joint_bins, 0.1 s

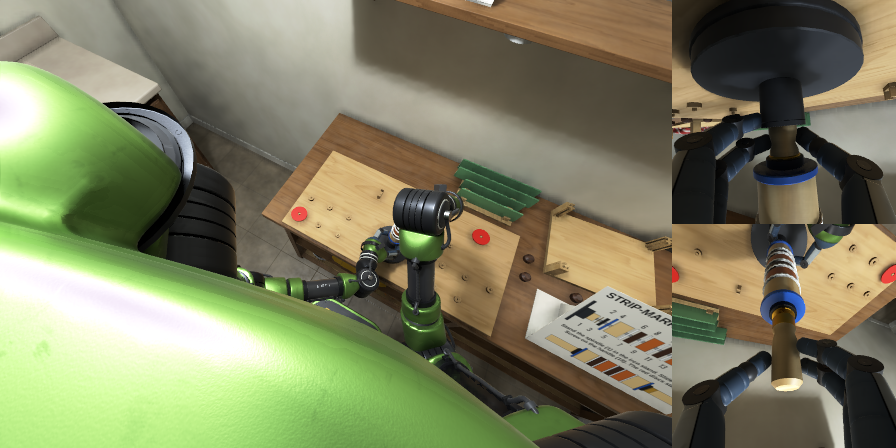R joints -43 5 134 -50 -109 -94, 461 -5 368, 48 25 -84, -47 88 0, 25, tips 0 -21 144, 12 21 146, -12 21 146. L joints -50 -14 86 -83 -62 -13, 461 3 83, 80 -38 -47, 50 85 17, 25, tips 0 19 144, 12 -28 146, -12 -17 145. Torso joints 759. Base. Camera 84 32 931, 35 20 -91, 50 -87 0

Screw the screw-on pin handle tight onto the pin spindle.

148 127 130 173 145 92 59 128 128 128 128 129 128 128 128 128 128 128 128 128 128 128 20 128 128 128 128 128 128 128 128 128 128 128 128 128
